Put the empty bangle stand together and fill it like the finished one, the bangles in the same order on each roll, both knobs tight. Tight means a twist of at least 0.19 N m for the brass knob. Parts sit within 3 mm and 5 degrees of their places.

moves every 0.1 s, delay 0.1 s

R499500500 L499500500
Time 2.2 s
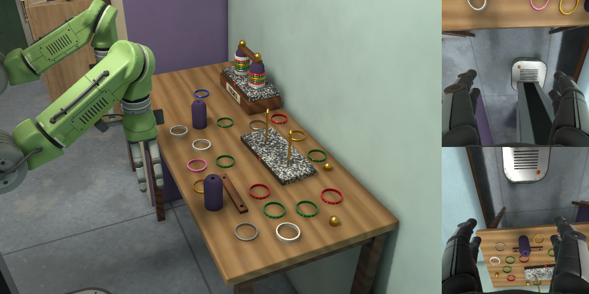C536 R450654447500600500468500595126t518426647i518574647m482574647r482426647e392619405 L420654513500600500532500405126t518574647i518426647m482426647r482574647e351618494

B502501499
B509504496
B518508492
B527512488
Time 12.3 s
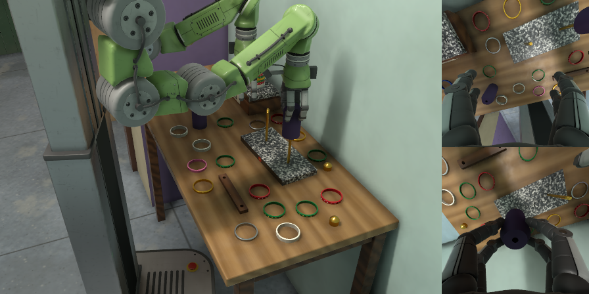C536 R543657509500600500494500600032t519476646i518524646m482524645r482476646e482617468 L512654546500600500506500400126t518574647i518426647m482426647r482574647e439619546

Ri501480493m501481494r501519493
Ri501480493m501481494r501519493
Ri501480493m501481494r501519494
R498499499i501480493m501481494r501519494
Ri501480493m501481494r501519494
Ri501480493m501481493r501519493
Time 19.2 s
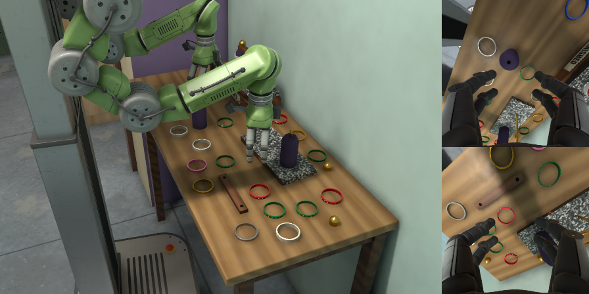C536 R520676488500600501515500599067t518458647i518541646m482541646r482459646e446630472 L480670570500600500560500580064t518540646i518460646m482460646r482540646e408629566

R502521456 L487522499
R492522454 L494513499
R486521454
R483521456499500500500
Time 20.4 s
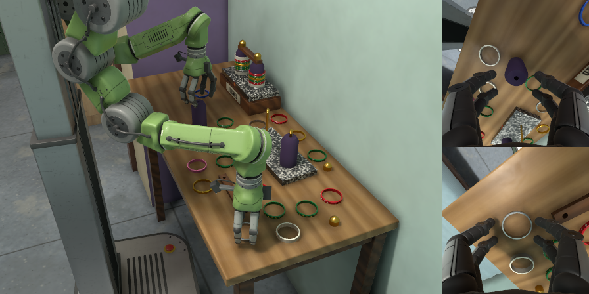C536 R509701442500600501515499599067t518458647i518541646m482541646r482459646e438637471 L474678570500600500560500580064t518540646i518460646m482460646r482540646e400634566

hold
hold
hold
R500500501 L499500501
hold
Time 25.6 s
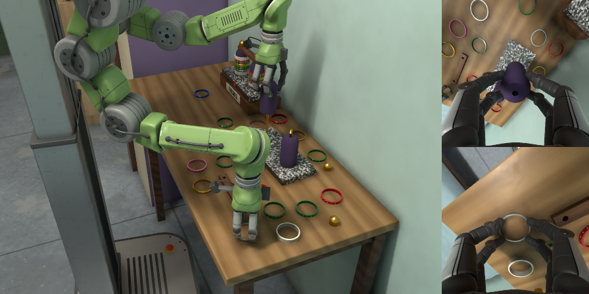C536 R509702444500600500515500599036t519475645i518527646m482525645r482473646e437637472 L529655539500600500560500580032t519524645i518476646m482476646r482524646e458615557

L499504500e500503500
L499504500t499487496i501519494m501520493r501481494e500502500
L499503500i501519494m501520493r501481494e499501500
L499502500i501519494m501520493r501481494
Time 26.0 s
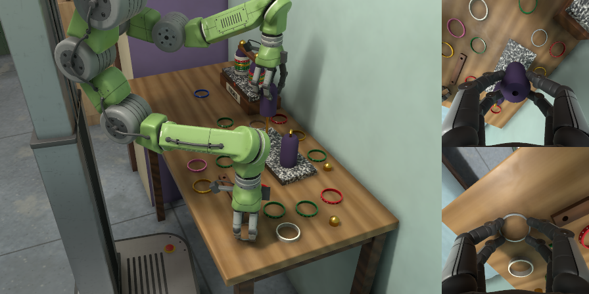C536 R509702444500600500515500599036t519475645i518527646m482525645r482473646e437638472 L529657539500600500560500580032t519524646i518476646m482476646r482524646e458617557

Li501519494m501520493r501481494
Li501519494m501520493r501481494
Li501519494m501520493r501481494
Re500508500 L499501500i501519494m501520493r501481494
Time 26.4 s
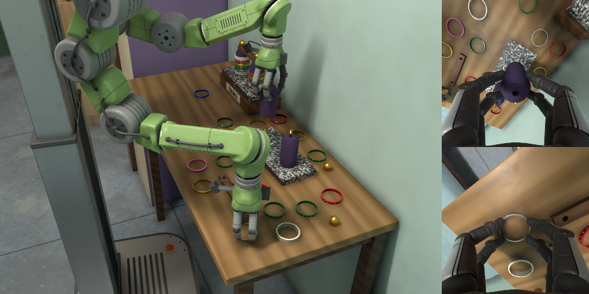C536 R509702444500600500515500599036t519475645i518527646m482525645r482473646e437638472 L529657539500600500560500580032t519524646i518476646m482476646r482524646e458617557

L499511500i501519494m501520493r501481494
L499522500i501519494m501520493r501481494
L500530500i501519494m501520493r501481494
L500535500i501519494m501520493r501481494
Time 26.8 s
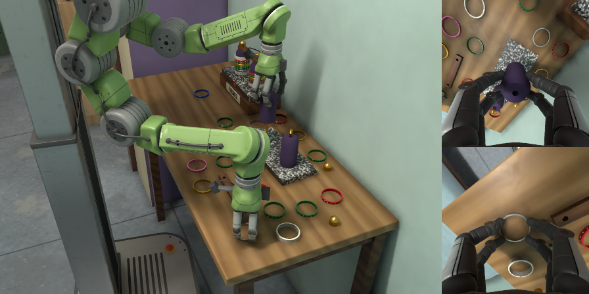C536 R509702444500600500515500599036t519475645i518527646m482525645r482473646e437640472 L529664538500600500560500580032t519524646i518476646m482476646r482524646e457621557

L499535500i501519494m501520493r501481494
L499533500i501519494m501520493r501481494
L499526500i501519494m501520493r501481494
L499516500i501519494m501520493r501481494
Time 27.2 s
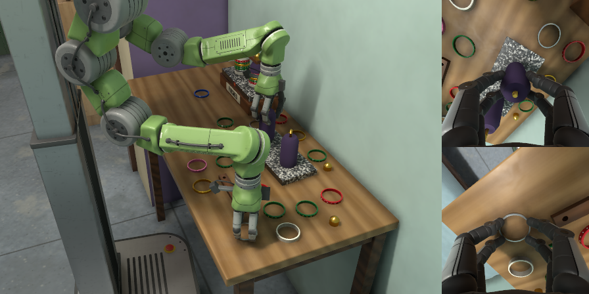C536 R509702444500600500515500599036t519475645i518527646m482525645r482473646e437640472 L529680538499600500560500580032t519524646i518476646m482476646r482524646e456629557

L499507500i502519494m501520493r502481494
Li502519494m502520493r502481494
Li502519494m502520493r502481494
Li502519494m502520493r502481494
R498500500 L499500500t499490497i501514496m501515495r501486496
R499487500 Lt500497499i500505499m500505499r500495499
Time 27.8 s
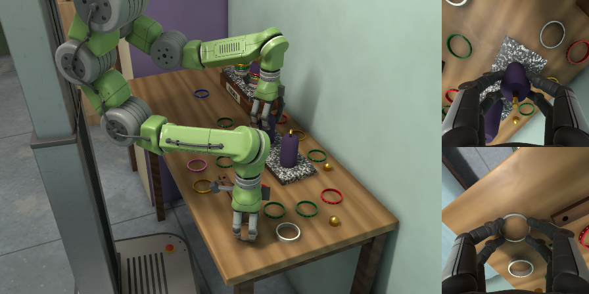C536 R509702444500600500515500599036t519475645i518527646m482525645r482473646e437640472 L529683538500600500560500580032t519524646i518476646m482476646r482524646e455631557

R501471502 L499499500t500501500i500499500m500499500r500501500
R511465510 L499497501t500501500i500499500m500499500r500501500
R521468520 L499494501t500501500i500498500m500498500r500501500
R525473532 L499481501t500502500i500498500m500498500r500502500
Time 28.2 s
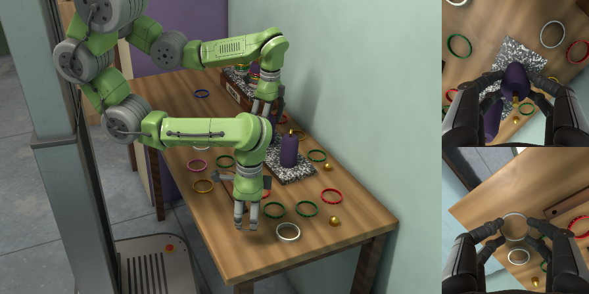C536 R511693445500600500515500599037t519474645i518527646m482524645r482474646e438638471 L529682538500600500560500580036t519526646i518474646m482474646r482526646e455630557

R523477540 L497468500t500506500i500494500m500494500r500506500
R521478544 L485466500t500512500i500488500m500489500r500512500
R520479545 L470476501t500513500i500487500m500487500r500513500
R519478545 L458496502
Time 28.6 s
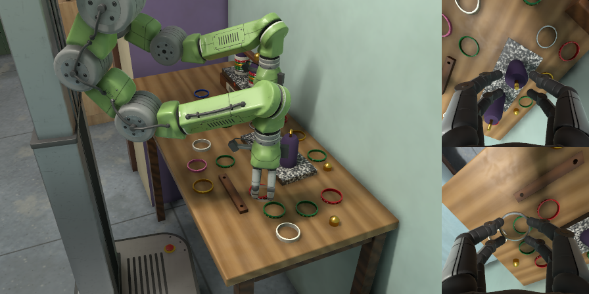C536 R521682462499600499515501599037t519474645i518527646m482524645r482474646e446635470 L527671538500600500560500580048t519532646i518468646m482468646r482532646e454627557

R519478544 L451516502
R520479544 L451527501
R521479545 L453531501
R521479545e528485513 L454532501
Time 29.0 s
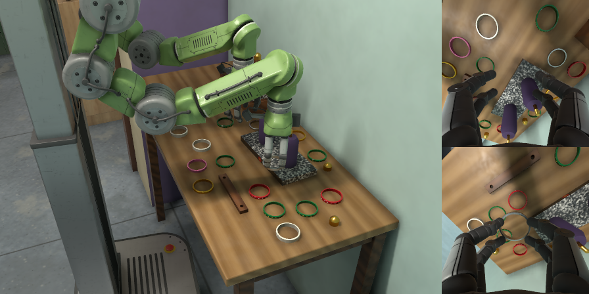C536 R530673481499600499515501599037t519474645i518527646m482524645r482474646e457631473 L507675538501600500560500580066t519541646i518459646m482459646r482541646e436632561

R521480544e527481515 L454532501
R520486545e526484517 L453532501e476508508
R519493543e514492510 L455531501e461507517
R512508528 L465528501
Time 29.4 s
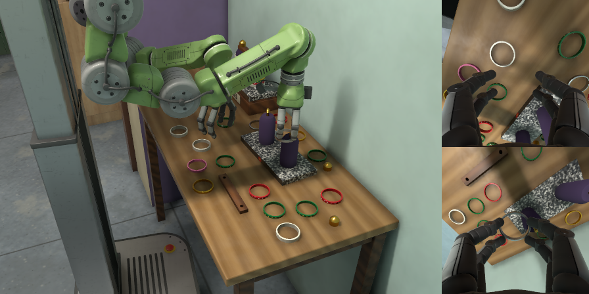C536 R539665501499600499515501599037t519474645i518527646m482524645r482474646e469624480 L487689538499600501560500580066t519541646i518459646m482459646r482541646e418639567

R505519512 L478524501
R502515502 L490514500
L497504499
R499501498
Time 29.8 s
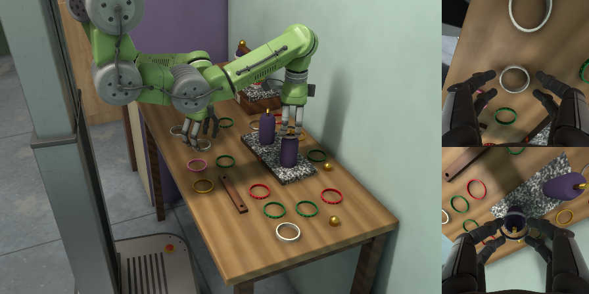C536 R543670510499600499515501599037t519474645i518527646m482524645r482474646e473625483 L477699539500600500560500580066t519541646i518459646m482459646r482541646e408641572

hold
R499502500 L499501500t499497500i500503500m500503500r500497500
R500514500 L499508500t499491500i500509500m500509500r500491500
R501529500 L500514499t500488500i500512500m500512500r500488500
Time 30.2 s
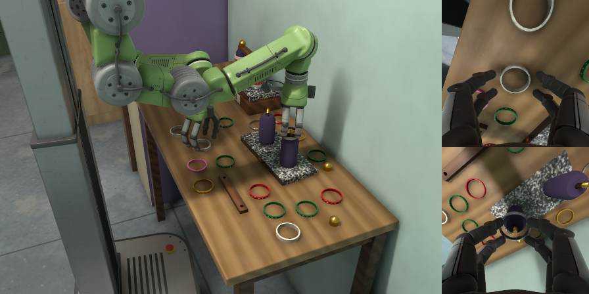C536 R543671509499600500515500599037t519474645i518527646m482524645r482474646e473626483 L477700539500600500560500580065t519541646i518459646m482459646r482541646e408641572

R501539499 L500510499t500488500i500512500m500512500r500488500
R500542499 L499503500t500489500i500512500m500512500r500488500
R499536500 Lt500498500i500504500m500504500r500496500
R499527500 Lt500493498i500513497m500513497r500488497
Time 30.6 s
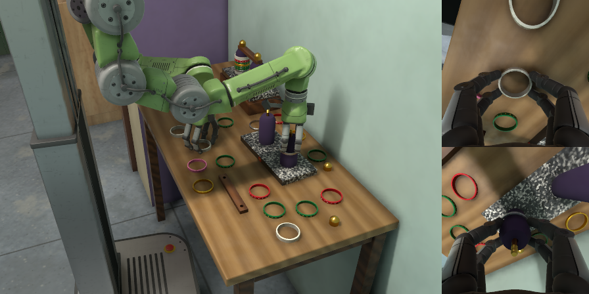C536 R544686509499600500515500599037t519474645i518527646m482524645r482474646e472632483 L477703538500600500560500580045t518530647i518469647m482469647r482530647e408642572

R499515500 Lt500486495i500522493m500522493r500479493
R499505500 Lt500484495i500523493m500523493r500478493
hold
Lt500486496i500522493
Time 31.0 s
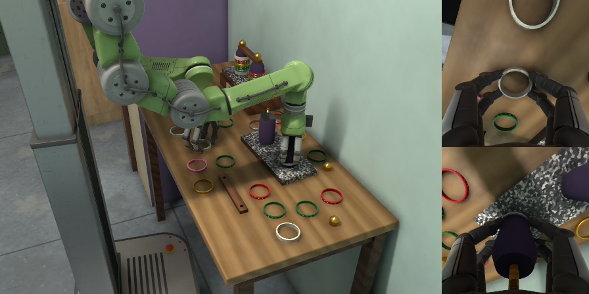C536 R544693509499600500515500599037t519474645i518527646m482524645r482474646e472635482 L477703538500600500560500580042t519529646i518470646m482470646r482529646e408642572

Rm500484495r500519494 L499498500
Rt499505499i500488497m500492498r500511497 L500484500
R499499500t499494501i500503500m500506501r500497500 L503468500
R499498500t499486501i500513501m500516502r500486501 L515461500
R499494500t500485501i500516501m500519502r500484501 L529461499
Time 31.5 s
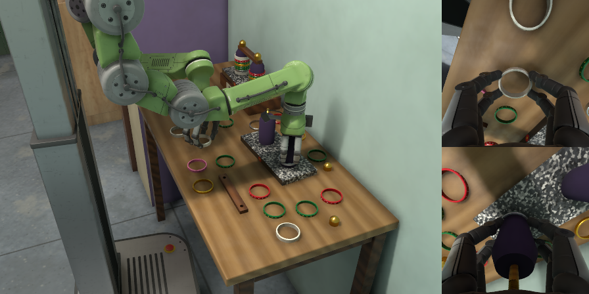C536 R544693509499600500515500599038t519473646i518527646m482524645r482474646e472635482 L478696539500600500560500580042t519529646i518471646m482470646r482529646e408641572

R500482499i500512500m500513500 L540464499
R500469499t500496500r500495500 L544468499
R499458500 L546470499
R498452499 L545470498
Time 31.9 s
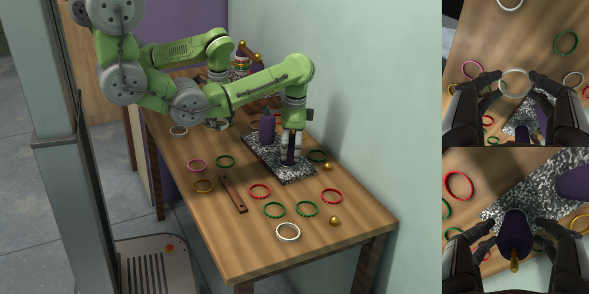C536 R544686509500600500515500599067t518458647i518541646m482541646r482459647e472633482 L494681539500600500560500580042t519529646i518471646m482470646r482529646e424636565

R497455490500502500500t500501500 L545470499
R496463478500505500500 L545472499
R494483465500505501500 L548480499
R493502456500505501500 L547490499
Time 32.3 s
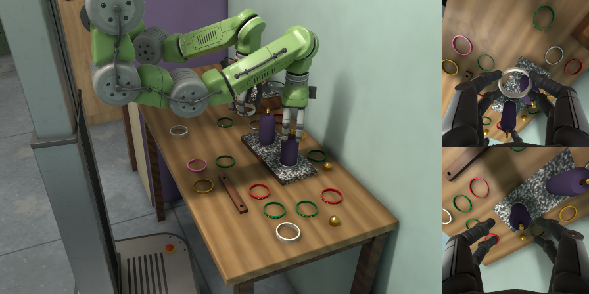C536 R543668505501600501518499598067t518459647i518542646m482542646r482459647e472626481 L514668538499600500560501580042t519529646i518471646m482470646r482529646e444627559

R493515454499505501500 L531507499
R493521455499506501500 L513520499
R492523457499506500500 L502517501
R491523458499505500500
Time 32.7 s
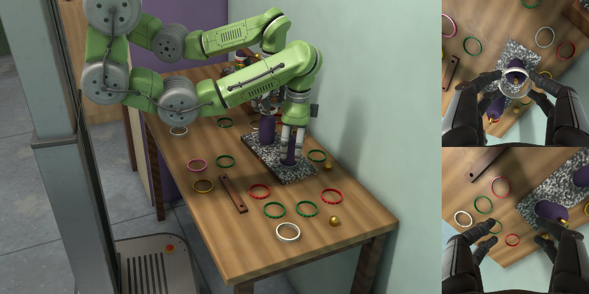C536 R541673485499600501526500596067t518459647i518542646m482542646r482459647e467629474 L529670538499600500560501580042t519529646i518471646m482471646r482529646e457626557

R491523457499505500500
R492523457500505500500
R493524457500506499500
R494524457499506499500 L500500500
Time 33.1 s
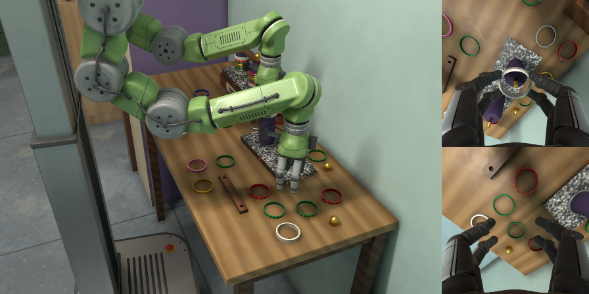C536 R538683466499600501534499594067t518459647i518542646m482542646r482459647e462634469 L529672538500600500560500580042t519529646i518471646m482471646r482529646e456627557

R493523458499505500500
R493522460499505500500
R494521471499504500500
R496519483499503500500
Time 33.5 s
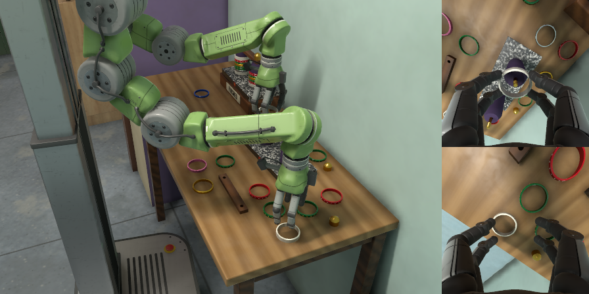C536 R536694447500600501542499591067t518459647i518542646m482542646r482459647e461637465 L529672538500600500560500580042t519529646i518471646m482471646r482529646e456627557

R498511493
R499503499
hold
hold
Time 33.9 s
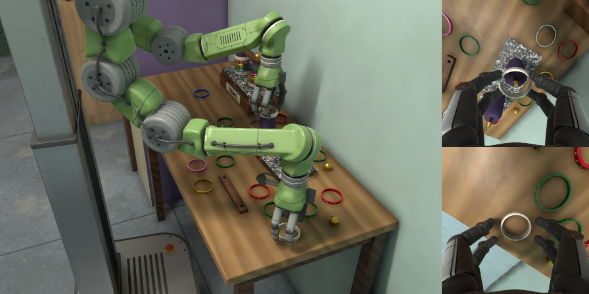C536 R535700442499600501544500590067t518459647i518542646m482542646r482459647e461639464 L529672538500600500560500580042t519529646i518471646m482471646r482529646e456627557

Lt499486496i501522493m501522493r501479493
Li501522493m501522493r501479493
R498498501 Li501522494m501522494r501479494
L498499501i501522494m501521494r501479494
Li501522494m501522494r501479494
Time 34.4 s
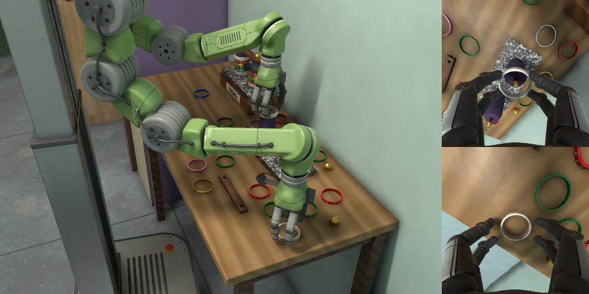C536 R535700442499600500544500590067t518459647i518542646m482542646r482459647e461639464 L529672538500600500560500580042t519529646i518471646m482471646r482529646e456627557

Li501522494m501522494r501479494
Li501522494m501522494r501479494
Li501522494m501522494r501479494
R500503501t500506500i500494500m500494500r500506500 L499507501i502522494m502522494r502479494
R500511501t500511500i500489500m500489500r500511500 L500521501i502522494m502522494r502479494
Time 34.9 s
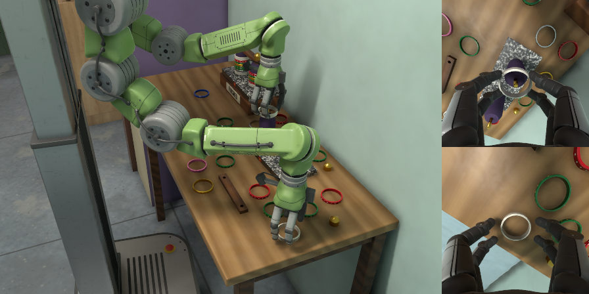C536 R535699442499600500544500590067t518459647i518542646m482542646r482459647e461639464 L529672538500600500560500580042t519529646i518471646m482470646r482529646e456627557

R500512501t500512500i500488500m500488500r500512500 L500533501i502522494m502522494r502479494
R500506501t500512500i500488500m500488500r500512500 L499539501i502522494m502522494r502479494
Rt500504500i500489500m500489500r500511500 L499536501i502522494m502522494r502479494
Rt500506498i500493498m500493498r500508498 L498528501i502522494m502522494r502479494
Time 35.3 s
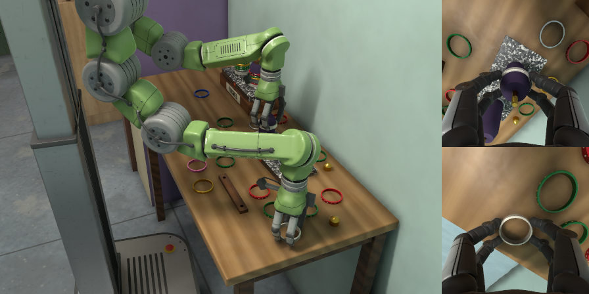C536 R535703442500600500544500590046t518470647i518531647m482532646r482469647e461640464 L529685538499600500560500580042t519529646i518471646m482470646r482529646e455632557

Rt500512496i500484496m500484496r500516495 L499517500i502522494m502522494r502479494
Rt500518494i500478493m500478493r500524492 L499507500i502522493m502522493r502479494
Ri500478493r500523493 Li502522493m502522493r502479494
Rt500516495m500478493r500522493 Li502522494m502522494r502479494
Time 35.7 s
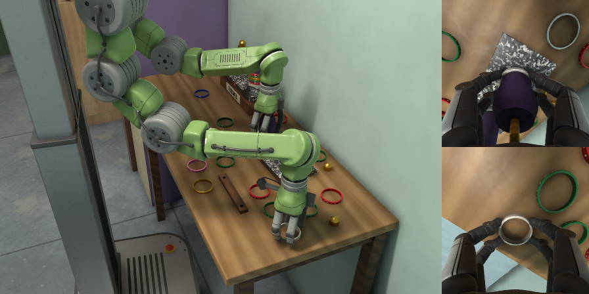C536 R535703442500600500544500590043t519471646i518530646m482530646r482471646e461640464 L529693538500600500560500580042t519529646i518471646m482470646r482529646e455635557

Ri500478493 Li502522494m502522494r502479494
R498491501 Lt500493498i501511497m501511497r501489497
R498474502 Lt500501500i500501500m500501500r500499500
R501463511 L499498501i500499500m500499500r500501500
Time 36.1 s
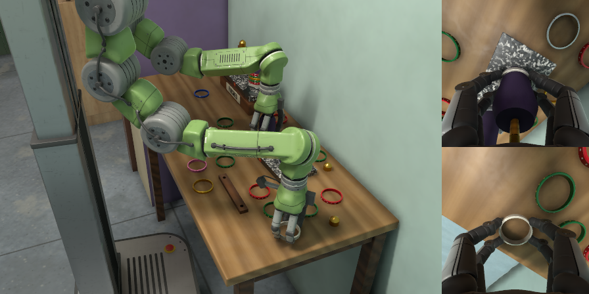C536 R535701442499600500544500590042t519472646i518530646m482530646r482471646e461640464 L529693538500600500560500580043t519530646i518470646m482470646r482530646e455635558

R503462527 L498496501t500501500i500499500m500499500r500501500
R504466540 L498488501t500501500i500498500m500498500r500501500
R506471548500499500500e504488510 L499474501t500502500i500498500m500498500r500502500e501496500
R506474550 L500461501t500509500i500491500m500491500r500509500
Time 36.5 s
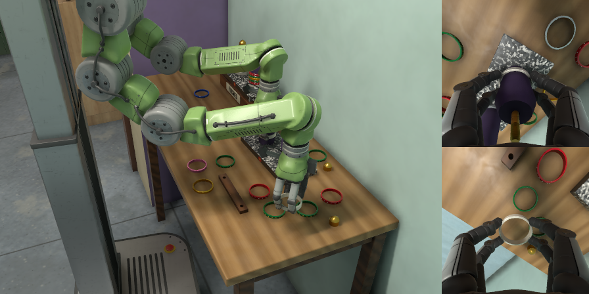C536 R537685455500600500544500590042t519472646i518530646m482530646r482471646e461636467 L529690538500600500560500580048t519532646i518468646m482468646r482532646e454634558

R506476550 L500452500t500510500i500490500m500490500r500510500
R506476550 L498456508500504501500t500507500i500492500m500493500
R506475550501499500500 L496467521500509500500i500497500r500503500
R505476550 L494487534500512500500r500501500
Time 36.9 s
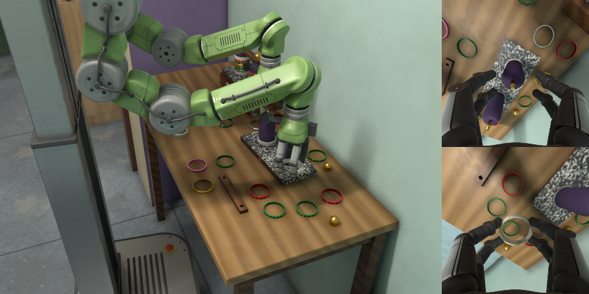C536 R539675477500600499543501590042t519472646i518530646m482530646r482471646e464631472 L529671541500600500563500577066t519541646i518459647m482459646r482541646e456629558

R505476551e509495508 L493509542500513501500e489495515
R506480552 L493528540500513501500
R507488553e519489519 L494539533500513500500
R505502542501499500500e512494516 L496544528501513499500
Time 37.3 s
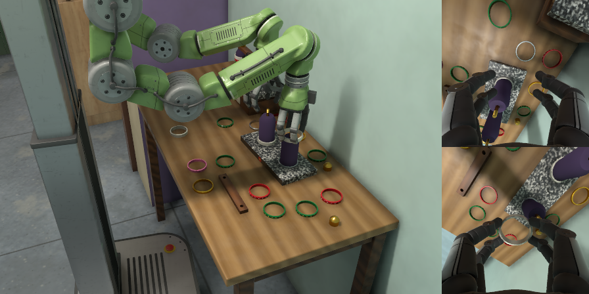C536 R542666500500600500542500591042t519472646i518530646m482530646r482471646e470627478 L526677558499600499577501563066t519541646i518459647m482459646r482541646e451628564

R502516523e504499506 L496545526501513499500e492515508
R500519508e501512503 L495541521500512500500e495505504
R499510501 L496533513500510499500
L497522507501506499500
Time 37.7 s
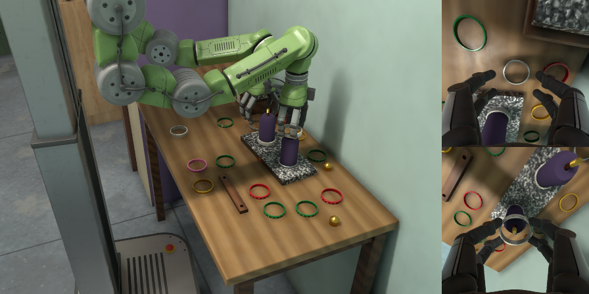C536 R543672510500600500542500591042t519472646i518530646m482530646r482471646e473627483 L525696568499600499588501548066t519541646i518459647m482459646r482541646e448633567

L499508503
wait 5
R499499499 L499499499
hold
Rt499515496i501478493m501478494r501521494
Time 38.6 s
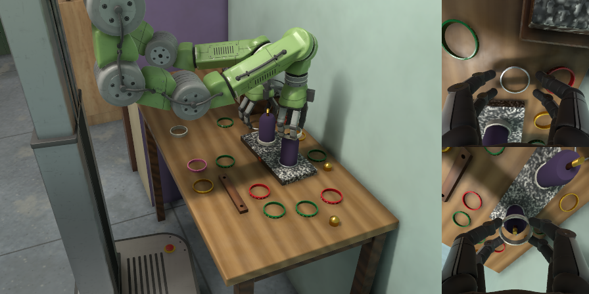C536 R543672509500600500542500591042t519472646i518530646m482530646r482471646e473629483 L524700569500600500589500545066t519541646i518459647m482459646r482541646e447635567

hold
hold
R498514499i501478493m501478493r501521493 L499505500t500494500i500506500m500506500r500494500
R498529499i501478493m501478493r501521493 L499510500t500489500i500511500m500511500r500489500
R499538499i501478493m501478493r501521493 L499507500t500488500i500512500m500512500r500488500
